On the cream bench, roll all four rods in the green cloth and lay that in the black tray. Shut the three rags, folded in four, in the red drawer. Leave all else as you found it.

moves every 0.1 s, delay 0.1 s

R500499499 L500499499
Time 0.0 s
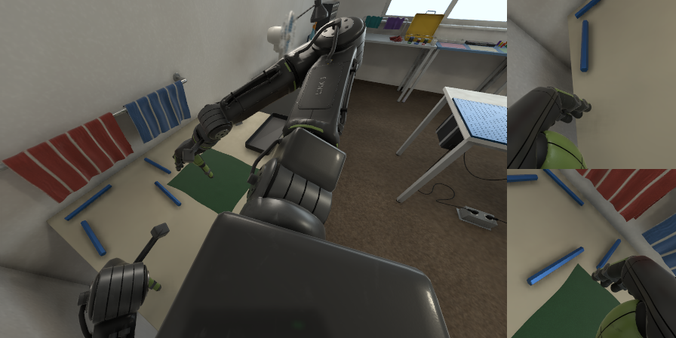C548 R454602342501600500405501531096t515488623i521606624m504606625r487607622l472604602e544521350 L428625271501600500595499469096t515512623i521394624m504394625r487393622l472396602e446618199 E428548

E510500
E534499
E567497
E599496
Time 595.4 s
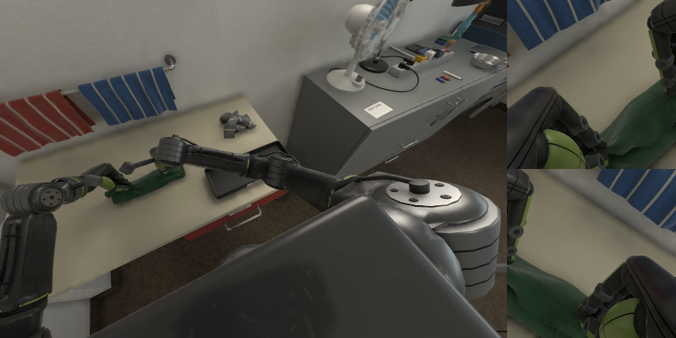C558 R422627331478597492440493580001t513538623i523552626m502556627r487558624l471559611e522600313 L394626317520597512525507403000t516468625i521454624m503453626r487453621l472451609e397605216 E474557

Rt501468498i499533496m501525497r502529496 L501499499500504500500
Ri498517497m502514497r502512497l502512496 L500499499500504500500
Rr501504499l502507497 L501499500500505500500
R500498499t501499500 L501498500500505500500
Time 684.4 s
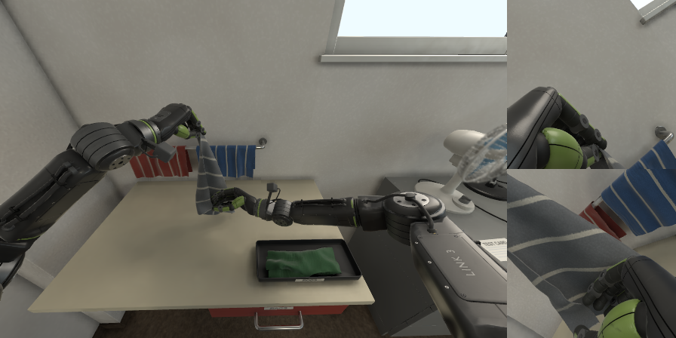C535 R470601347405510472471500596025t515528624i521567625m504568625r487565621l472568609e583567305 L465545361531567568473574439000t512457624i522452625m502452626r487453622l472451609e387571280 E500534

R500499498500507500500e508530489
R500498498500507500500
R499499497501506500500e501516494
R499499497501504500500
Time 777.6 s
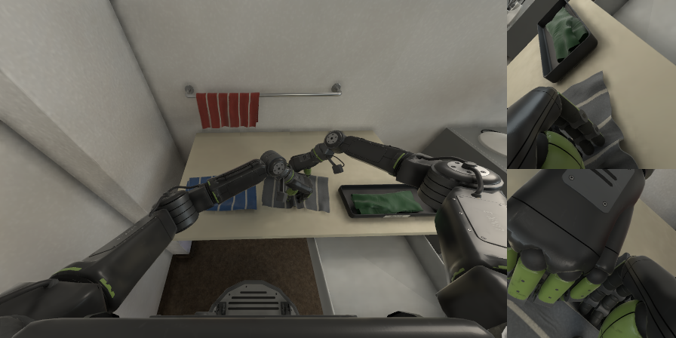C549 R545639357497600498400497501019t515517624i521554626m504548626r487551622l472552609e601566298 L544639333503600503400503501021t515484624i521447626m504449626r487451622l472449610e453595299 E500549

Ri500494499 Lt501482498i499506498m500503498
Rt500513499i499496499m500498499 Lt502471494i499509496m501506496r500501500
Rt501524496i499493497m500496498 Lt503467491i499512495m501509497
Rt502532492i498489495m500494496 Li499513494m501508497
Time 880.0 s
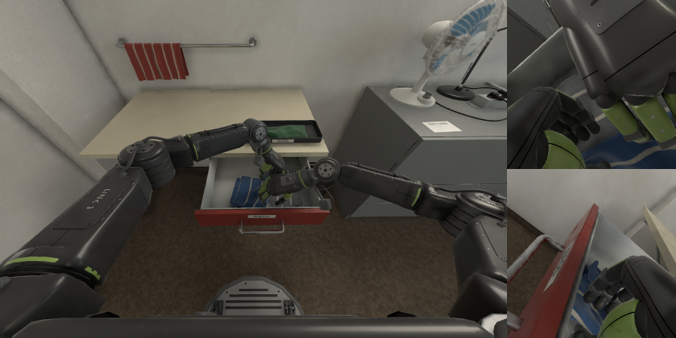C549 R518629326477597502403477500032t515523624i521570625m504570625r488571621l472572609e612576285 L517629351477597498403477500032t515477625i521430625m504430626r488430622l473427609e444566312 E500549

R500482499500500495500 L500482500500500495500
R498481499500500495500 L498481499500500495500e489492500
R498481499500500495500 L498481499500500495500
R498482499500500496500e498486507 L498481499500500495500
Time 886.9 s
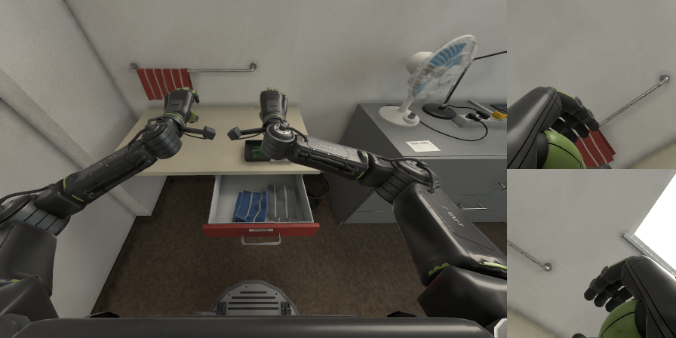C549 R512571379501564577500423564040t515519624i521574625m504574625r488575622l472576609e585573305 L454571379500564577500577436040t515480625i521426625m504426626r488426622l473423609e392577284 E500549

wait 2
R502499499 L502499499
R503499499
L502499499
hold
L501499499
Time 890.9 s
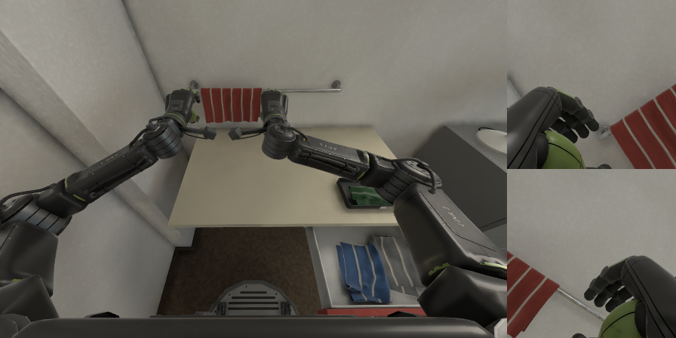C549 R512572379500564577500423564040t515519624i521574625m504574625r488575622l472576609e586573305 L455572379501564577500577436040t515480625i521426625m504426626r488426622l473423609e392577284 E500549

B539508500
B531506500
B522504500
B511502500
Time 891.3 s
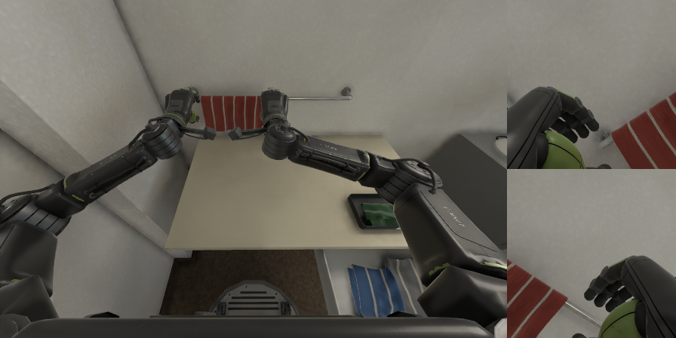C549 R512572378500564576500424564040t515519624i521574625m504574625r488575622l472576609e586573304 L455572378501564577500577436040t515480625i521426625m504426626r488426622l473423609e392577283 E500549

hold
hold
hold
hold
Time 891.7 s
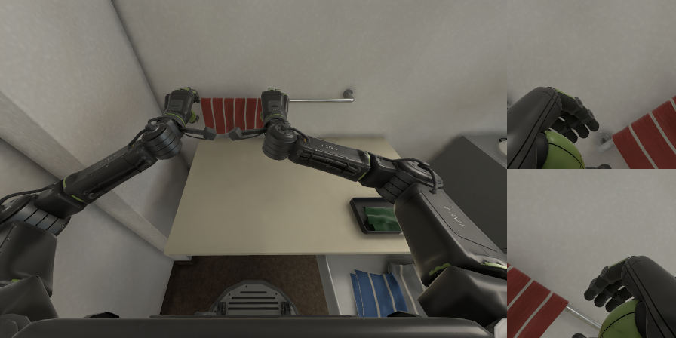C549 R512571378500564577500423564040t515519624i521574625m504574625r488575622l472576609e586573305 L455571378501564577500577436040t515480625i521426625m504426626r488426622l473423609e392577284 E500549

hold
hold
hold
hold
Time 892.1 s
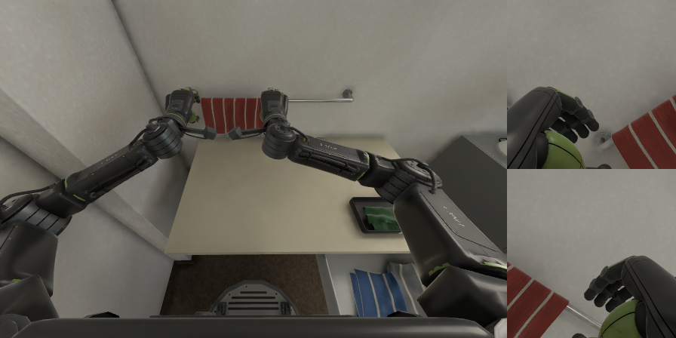C549 R512572379500564577500423564040t515519624i521574625m504574625r488575622l472576609e586573305 L455572379501564577500577436040t515480625i521426625m504426626r488426622l473423609e392577284 E500549

hold
hold
R501500504 L501500504
R500501509 L501500510
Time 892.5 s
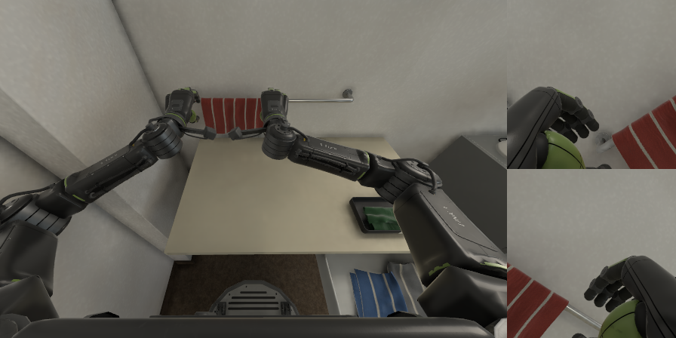C549 R512571379500564577500423564040t515519624i521574625m504574625r488575622l472576609e585573305 L455571379501564577500577436040t515480625i521426625m504426626r488426622l473423609e392577284 E500549

R500501515 L501501516
R500501521 L500502521
R500502526 L500502526
R499503528e489496505 L500502529
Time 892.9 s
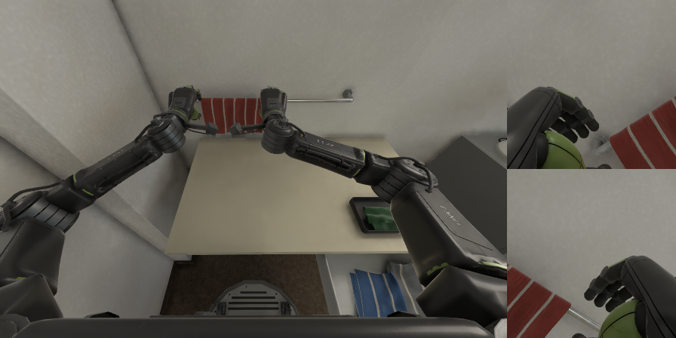C549 R512572386501564577500423564040t515519624i521574625m504574625r488575622l472576609e583573306 L455573386501564577500577436040t515480625i521426625m504426626r488426622l473423609e395578287 E500549

R500503529e487495506 L501502530500501500500
R500502528e486496506 L501502529
R500503526500501500500e485497505 L500502526
R499502522e485497505 L500502522
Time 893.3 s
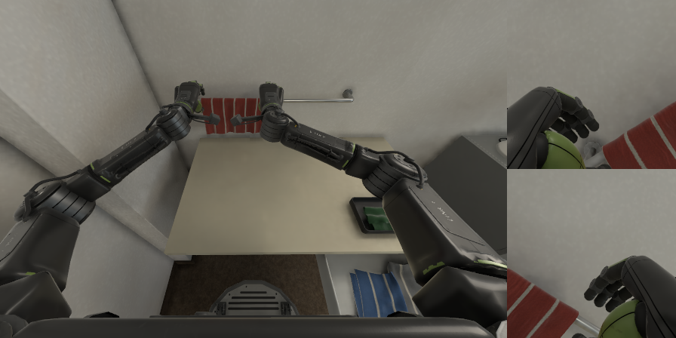C549 R512574399501564577500423564040t515519624i521574625m504574625r488575622l472576609e578571308 L455574399501564576499576436040t515480625i521426625m504426626r488426622l473423609e401577292 E500549

R500500516 L500500517
R501500510 L501500511
R501499504 L501498505
L501498500
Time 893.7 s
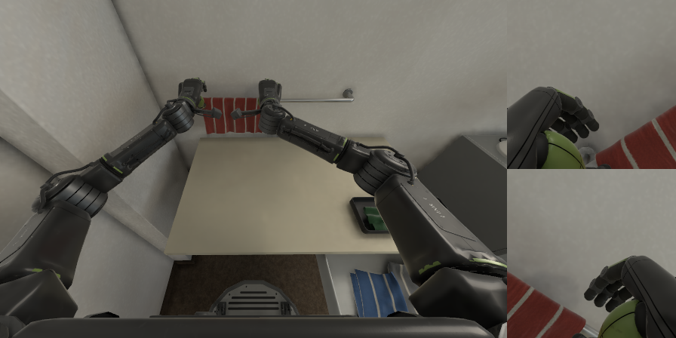C549 R511575407501565576500424565040t515519624i521574625m504574625r488575622l472576609e574570309 L455575408501564576499576436040t515480625i521426625m504426626r488426622l473423609e406577296 E500549

R501499499
hold
hold
R500500500 L501500500
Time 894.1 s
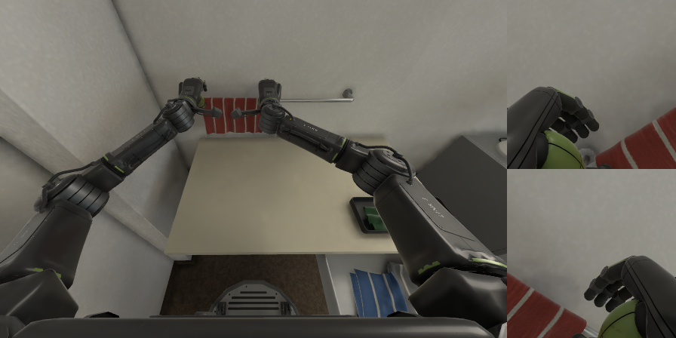C549 R511575407501564577500423564040t515519624i521574625m504574625r488575622l472576609e573570309 L455575408501564577499577436040t515480625i521426625m504426626r488426622l473423609e406577296 E500549

R500501501 L501501502
R500503503 L501503503
R501504505 L500504504
R500505506 L500505506
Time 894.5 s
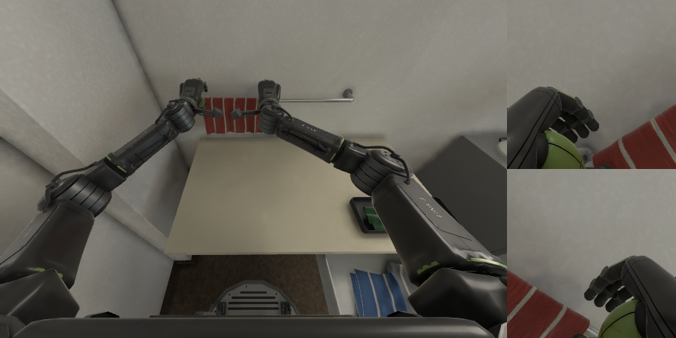C549 R511577409501564576501424564040t515519624i521574625m504574625r488575622l472576609e572570309 L455577409501564577499577436040t515480625i521426625m504426626r488426622l473423609e407577297 E500549

R500505506 L501506506
R500506507500500501500 L501507506e506499504
R500506507 L500506506
R500505506 L500505506
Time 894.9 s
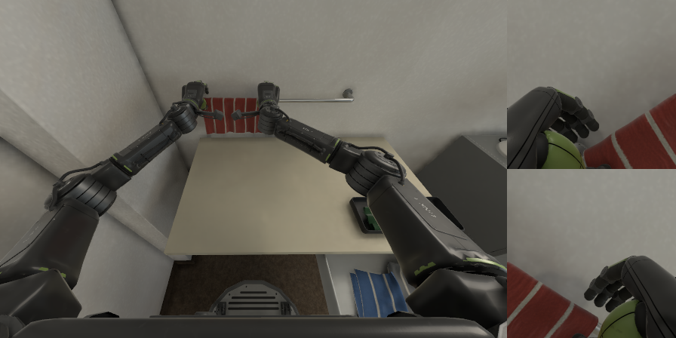C549 R511580412501565576501424565040t515519624i521574625m504574625r488575622l472576609e570571309 L455580413501564577499577436040t515480625i521426625m504426626r488426622l473423609e409578297 E500549

R500504505 L501505505
R500503503 L501502503
R501502502 L500501502
hold
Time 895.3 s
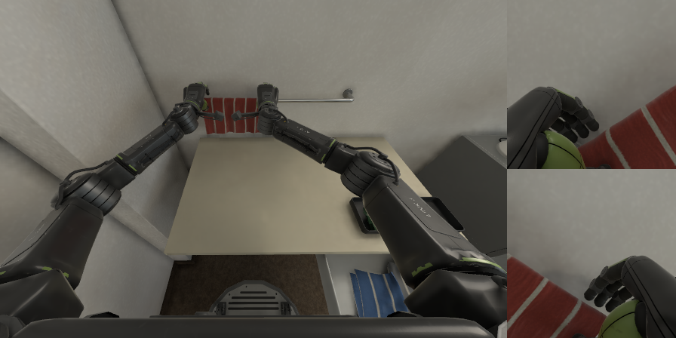C549 R510582415501565576501424565040t515519624i521574625m504574625r488575622l472576609e567572310 L455582415501564577499577436040t515480625i521426625m504426626r488426622l473423609e411578298 E500549

L501499499
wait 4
Rt500505500i500495500m500495500r500495500l500494500 Lt500493500i500505500m500506500r500505500l500506500
hold
Ri500495500r500495500 Lt500493500i500505500r500505500l500506500
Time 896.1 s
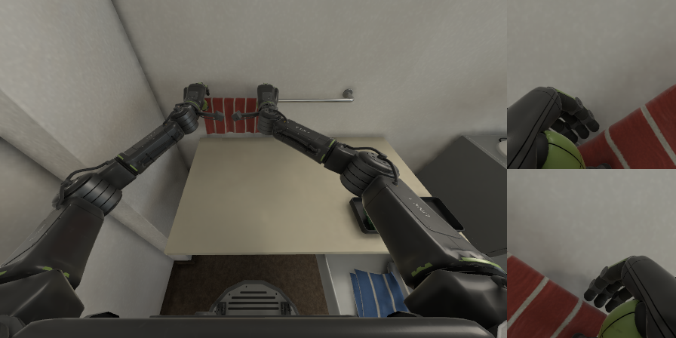C549 R510582415501565576501424565036t515521624i521572625m504572625r488572622l472574609e567572310 L455583415501564577499577436035t515478625i521428625m504428626r488428622l473426609e411578299 E500549

Rt500504500i500495500m500495500r500495500l500495500 Lt500494500i500505500m500506500r500505500l500505500
Rt500503500i500495500m500495500r500495500l500495500 Lt500494500i500505500m500506500r500505500l500505500
Rt500503500i500495500r500495500l500495500 Lt500495500i500505500m500506500r500505500l500505500
Rt500503500i500495500m500495500r500495500l500495500 Lt500494500i500505500m500506500r500505500l500505500
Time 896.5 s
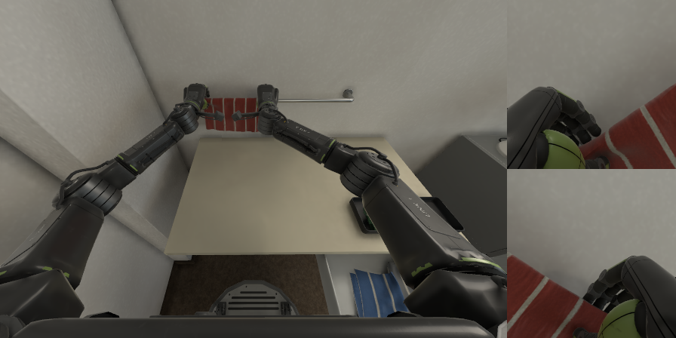C549 R510582415501565576501424564025t515526624i521566625m504566625r488566622l472567609e567572310 L455583415501564577499577436021t515471625i521434625m504436626r488434622l472433609e411578299 E500549

Rt500504500i500494500m500495500r500495500l500495500 Lt500493499i500505500m500506500r500505500l500504500
Ri500494500m500494500r500495500l500495500 Lt500492499i500505500m500506499r500505500l500504500
Rt500504500i500492499m500493499r500497500l500495500 Lt500496499i500505500m500507499r500505500l500504500
Rt500504500i500491499m500493499r500501500l501495500 Li500507500m500503499r500505500l500504500
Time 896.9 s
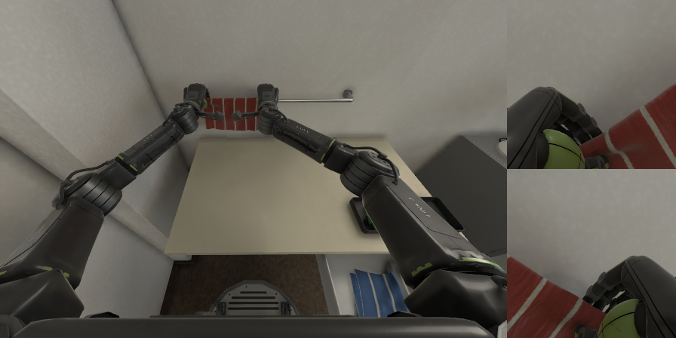C549 R510582415501564577501423564019t515530624i521563627m504564626r488561622l472561609e567572310 L455582415501564577499577436017t515470626i521439626m504439627r488440622l472438609e411578299 E500549

R500501498500500500500t500504500i500495499m500495499l501495500 Li500507499r500506500l500504500
Rt500505500m500497499l500495500 Li500509499r500500499l500504500
Rt500506499l500495500 Lt500491498i499506498m500504498r500502499l500506500
Rt500507499l500495500 Lt500486497i499508497m500505498r500503499
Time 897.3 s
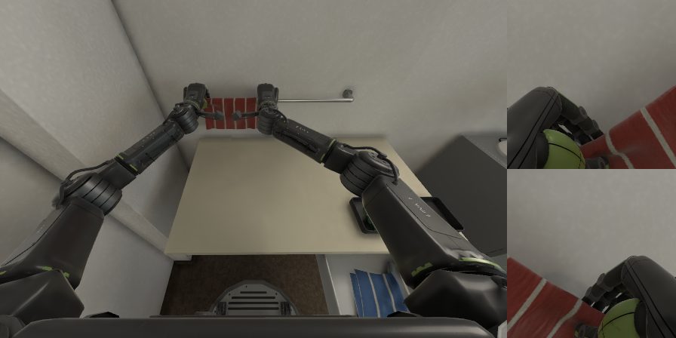C549 R510582415501564577501423564017t515531625i521563627m504563627r488563622l472555609e567572310 L455582415501564577499577436017t515472626i522441627m504440626r487442622l472443609e411578299 E500549

Rt500504499i500493498m500495498r500499500l500501500 Lt501482495i499510496m500507498r500502499
Rt500508498i500490498m501494498l500502500 Lt501481495r501503499
Rt501513496i499488496m501492497r500498499 Ll500501500
Rt501514496i499487496r500498499 Lt501482495m501507497r501502499
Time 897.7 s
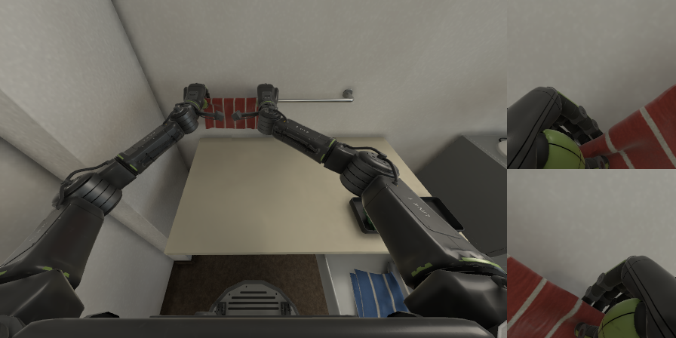C549 R510582415501564577501423564017t515532625i522563627m504564627r488562622l472554609e567572310 L455582415501564577499577436016t515471626i521441627m503440627r487442622l472447609e411578299 E500549

hold
Li499511497
Lr500502499
Li499511496
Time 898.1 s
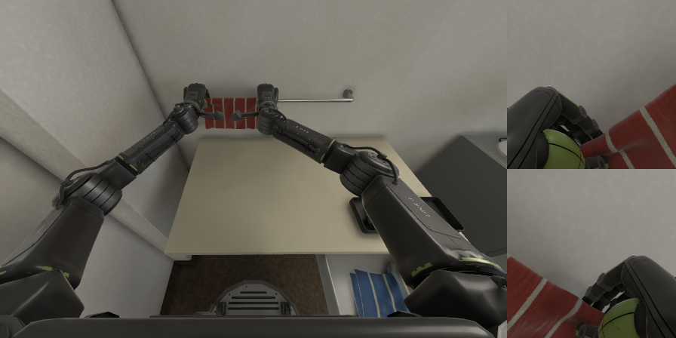C549 R510582415501564577501423564016t515532625i521563627m504564627r487561621l472555609e567572310 L455582415501564577499577436016t515470626i521440627m504440627r488442622l472448609e411578299 E500549

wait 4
Lr500502499
hold
hold
hold
Lr500501500
hold
hold
Rt501516495i499486496m500491497 Lt501480494i499513496m500508497r500502499
R500500497t501517495 L501499498
L501498497
R500499496t501513496i499488496m500492497
